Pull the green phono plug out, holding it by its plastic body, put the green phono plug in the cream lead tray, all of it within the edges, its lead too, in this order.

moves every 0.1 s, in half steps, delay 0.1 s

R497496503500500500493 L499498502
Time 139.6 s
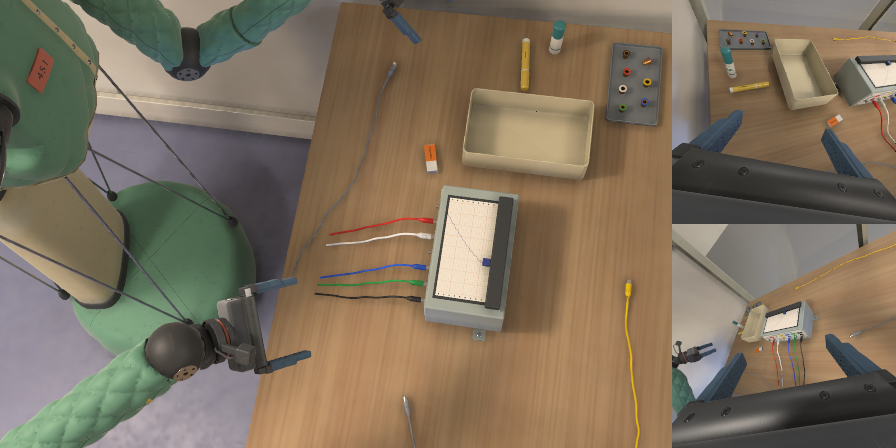C568 R463849350580549534513542410110e306839277 L525887512558567454441496419110e387917523

R504506508497502500500
R516522518495504503481
R525534526492506506500e566470474
R530540530488506508500e582440462
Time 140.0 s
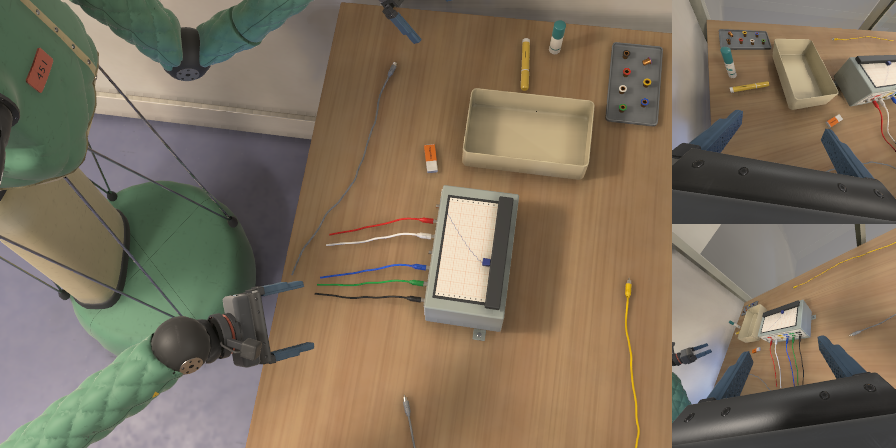C568 R466853353580552531510539409091e313837275 L525887512558568455441496419110e387917523

R530542530488506508500e593416458
R527538527489506507486e595412462
R519530521492504506500e576438475
R514526517493504505500e556494495
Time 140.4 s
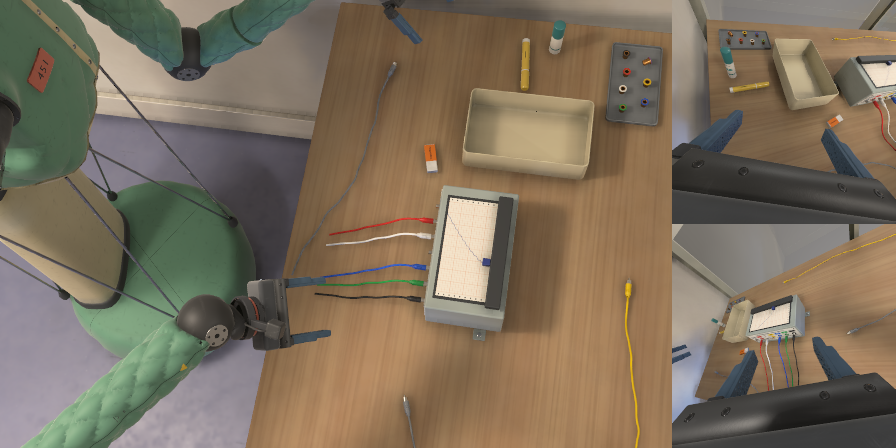C568 R472862359578558523504532405077e330822268 L525887512558568455441496419110e387917523

R513524516493504505500e538552514
R514524517493504505500e529592527 L496496502
R516526521493504505487e529608537
R524536528491506508500e544614544
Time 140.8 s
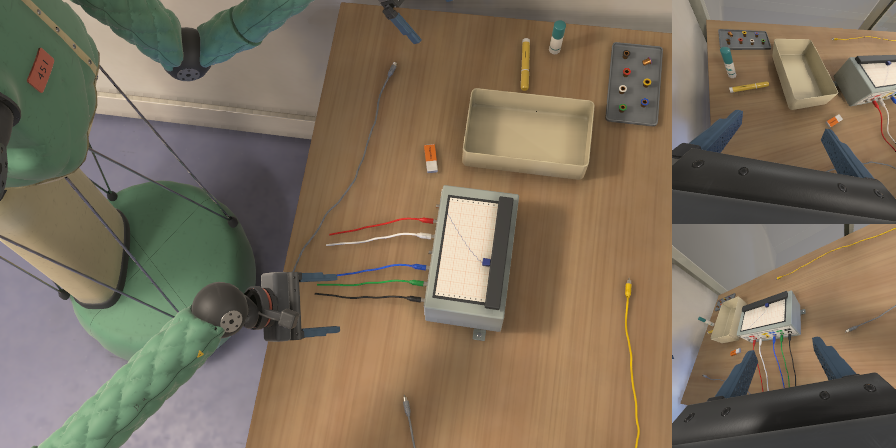C568 R476868362576562518500528404064e336837272 L524887512558568455441496419110e387917523

R534548534487508510500e562620554
R542556540485508511486
R545566546484510513500
R548570545481510513484
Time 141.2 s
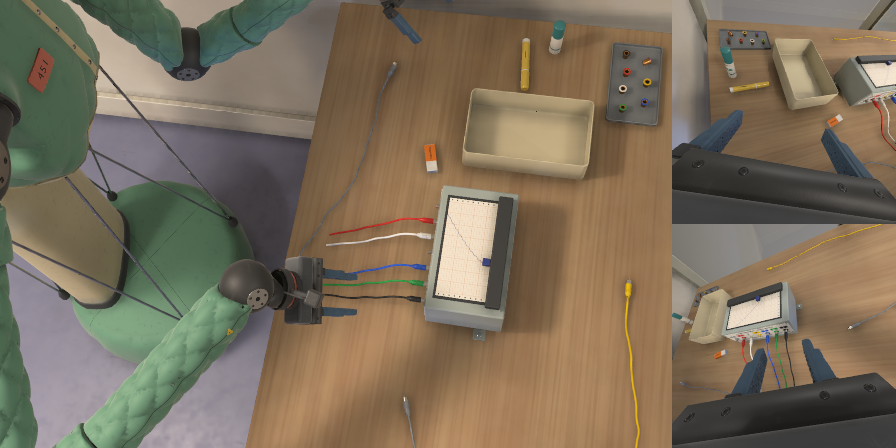C568 R485880370572569507492518402050e351860285 L525887512558568455441496419110e387916523

R548572545480510515500e587598583
R548572545480512515491
R546574544484510513500
R548574543487508510500
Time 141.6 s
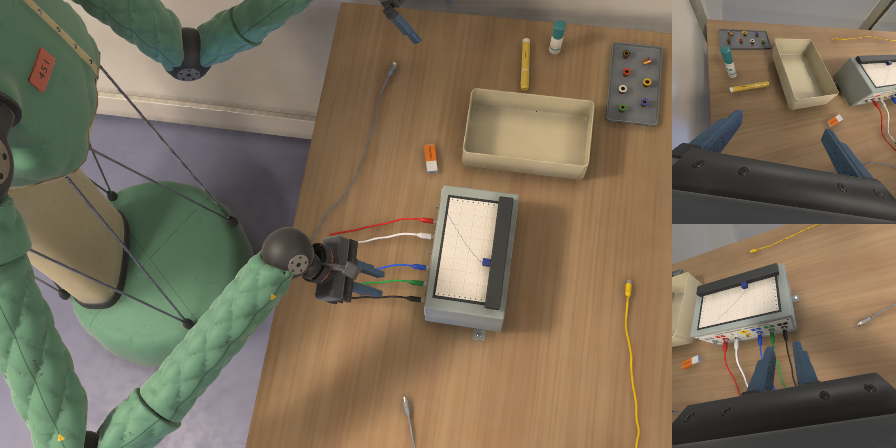C568 R495896379564576492484503401025e367878301 L525887512558568455441496419110e387917523

R544572537e547550565
R538562532e530542554
R527544520500500500500
R517528511
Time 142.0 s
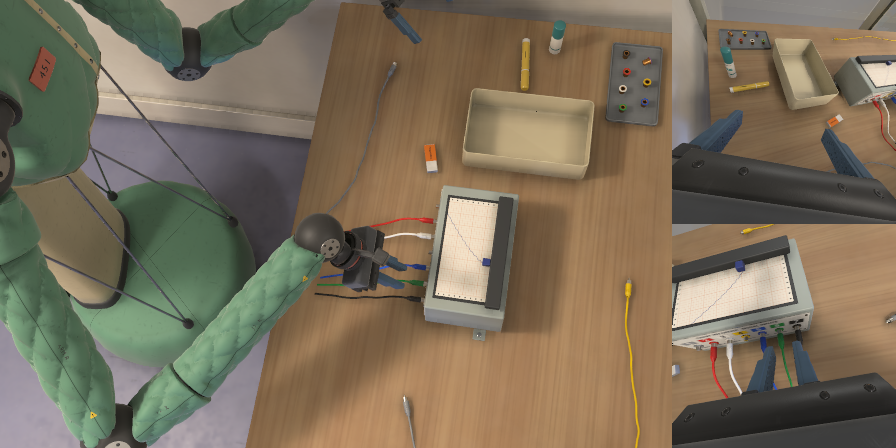C568 R504910385562578489482500402025e374886312 L525887512558568455441496419110e387917522

hold
hold
R497496503
hold
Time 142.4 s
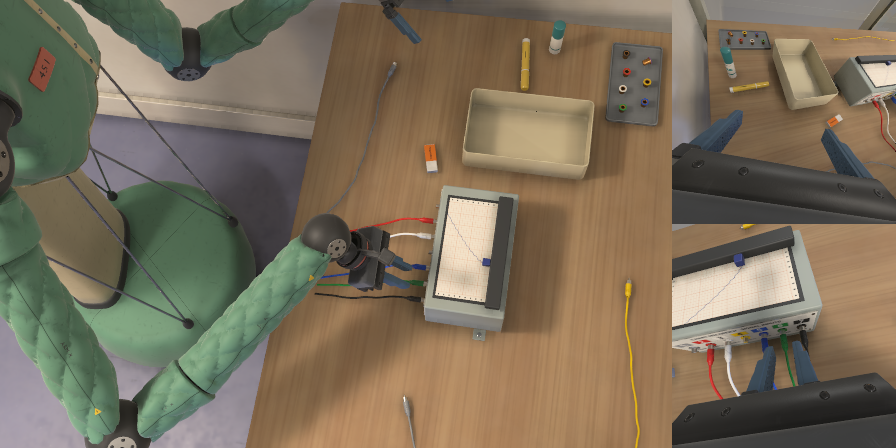C568 R505912386562577489482500402025e374886312 L524887512558568455441496419110e387917522

hold
hold
R497494503
hold
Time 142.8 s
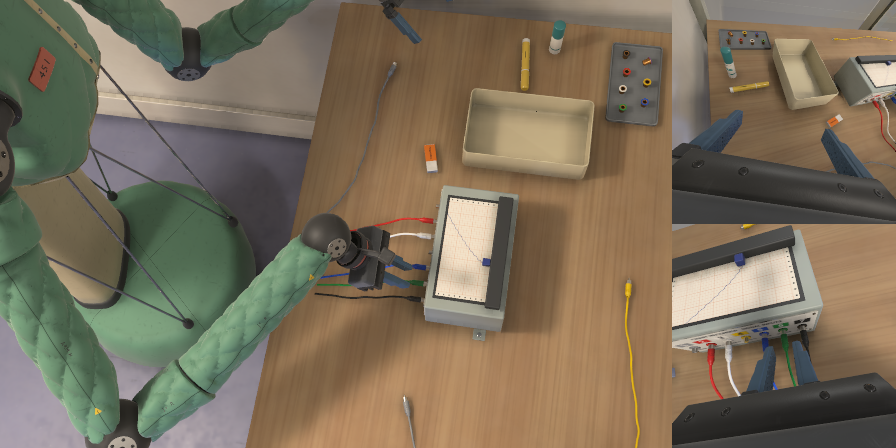C568 R505912386562577489482500402025e374886312 L525887512558568455441496419110e387917522

hold
hold
R507510498
R517524496500502500500
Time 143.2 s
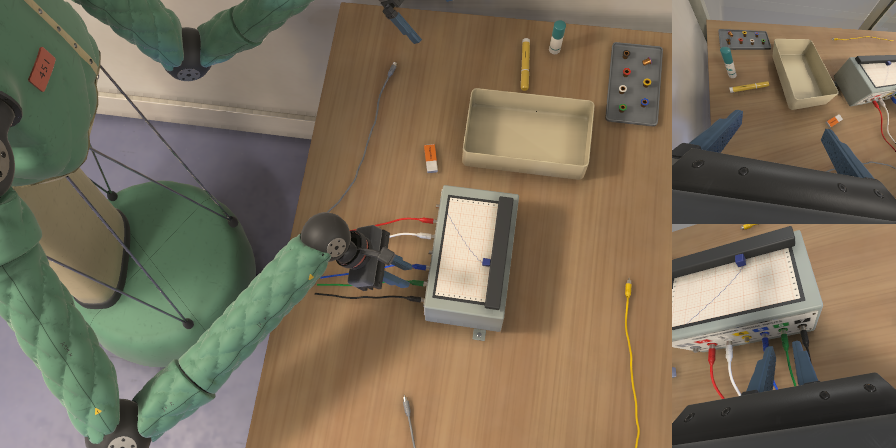C568 R505912386562577489482500402025e374886312 L525887512558568455441496419110e387917522

R522530495
R523528498
R520522498
R515518497
